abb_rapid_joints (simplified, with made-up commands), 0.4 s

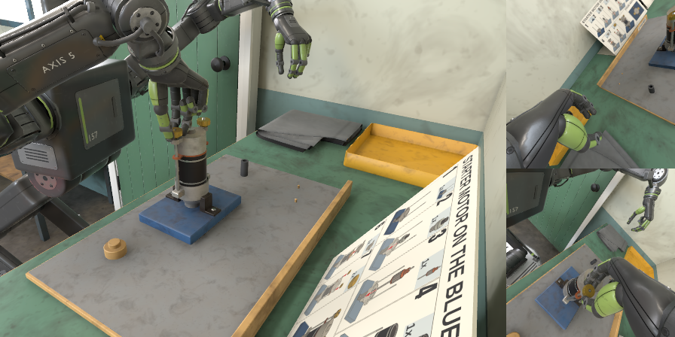R joints 122 55 -89 90 136 -90 -43, 411 -216 205, 0 -1 -100, 3 100 -1, 18, tips 15 31 124, 24 64 126, 6 65 126, -10 40 65, -21 39 59. L joints -41 138 62 77 129 -69 -10, 529 210 239, 0 0 -100, -76 65 0, 33, tips 15 -23 125, 24 -70 125, 6 -71 125, -10 -40 66, -22 -39 59. Torso joints 255. Base. Camera 678 -728 427, -21 87 -46, 96 26 5
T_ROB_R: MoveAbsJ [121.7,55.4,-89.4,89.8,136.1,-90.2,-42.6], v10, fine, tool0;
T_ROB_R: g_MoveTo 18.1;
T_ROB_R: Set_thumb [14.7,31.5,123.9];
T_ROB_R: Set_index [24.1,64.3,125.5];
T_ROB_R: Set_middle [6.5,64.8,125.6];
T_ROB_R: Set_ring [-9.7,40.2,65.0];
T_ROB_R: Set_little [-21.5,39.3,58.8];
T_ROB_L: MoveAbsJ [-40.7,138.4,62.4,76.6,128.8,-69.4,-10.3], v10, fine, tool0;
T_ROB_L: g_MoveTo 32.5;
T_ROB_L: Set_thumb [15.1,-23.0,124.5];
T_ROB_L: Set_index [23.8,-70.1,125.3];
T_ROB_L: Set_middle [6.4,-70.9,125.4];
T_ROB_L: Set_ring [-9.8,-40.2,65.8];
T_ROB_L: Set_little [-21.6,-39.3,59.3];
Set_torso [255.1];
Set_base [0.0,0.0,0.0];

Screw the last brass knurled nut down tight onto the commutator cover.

T_ROB_R: MoveAbsJ [133.6,62.4,-96.7,107.7,115.4,-76.8,7.0], v200, fine, tool0;
T_ROB_R: g_MoveTo 1.4;
T_ROB_R: Set_thumb [16.8,46.4,119.5];
T_ROB_R: Set_index [22.1,54.0,122.4];
T_ROB_R: Set_middle [5.5,54.8,121.6];
T_ROB_R: Set_ring [-9.6,40.4,60.7];
T_ROB_R: Set_little [-20.9,39.3,54.7];
T_ROB_L: MoveAbsJ [-40.7,138.4,62.4,76.5,128.8,-69.4,-10.3], v10, fine, tool0;
T_ROB_L: g_MoveTo 32.3;
T_ROB_L: Set_thumb [15.2,-23.1,124.5];
T_ROB_L: Set_index [23.6,-70.4,125.3];
T_ROB_L: Set_middle [6.4,-71.2,125.7];
T_ROB_L: Set_ring [-9.8,-40.8,64.9];
T_ROB_L: Set_little [-21.2,-39.4,58.5];
